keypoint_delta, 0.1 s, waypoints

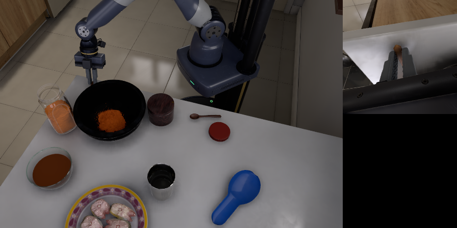R -316 886 815, -4 94 -33, 99 0 -13, 12. Camera 909, 1 81 59, 100 -2 0

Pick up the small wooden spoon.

R495487513511499498488499501
